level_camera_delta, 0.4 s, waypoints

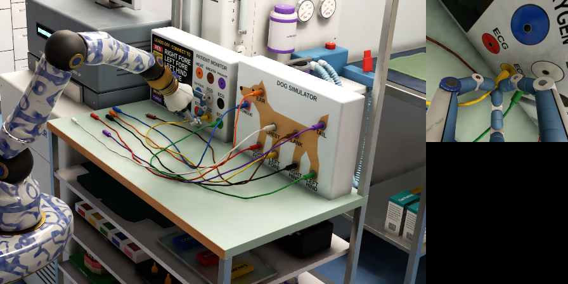R -3 784 1956, 56 74 37, 79 -33 -52, 6, tips 0 -12 134, 10 6 132, -9 5 134. Base. Camera 842, 2 40 92, 100 -5 0

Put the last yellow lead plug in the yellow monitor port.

R504501500500500500494t500504498i500500500m504497497 B500500500
